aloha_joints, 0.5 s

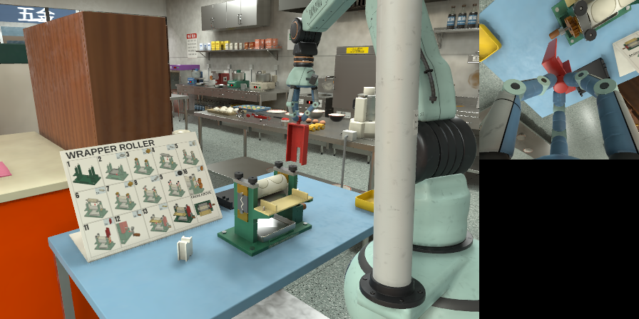R joints 24 15 93 5 69 -56, 444 -175 326, -1 6 -100, 86 51 2, 13, tips 0 -12 146, 13 8 146, -14 8 146. Torso joints 310. Base. Camera -286 672 501, 74 -61 -27, -64 -77 0
[0.411, 0.265, 1.626, 0.093, 1.201, -0.986, 0.09, 0.000, -0.012, 0.146, 0.013, 0.008, 0.146, -0.014, 0.008, 0.146, 0.310, 0.000, 0.000, 0.000]

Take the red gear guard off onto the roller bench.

[0.506, 0.539, 1.381, 0.071, 1.159, -1.075, 0.00, 0.000, 0.005, 0.136, -0.009, -0.005, 0.131, 0.009, -0.005, 0.131, 0.310, 0.000, 0.000, 0.000]
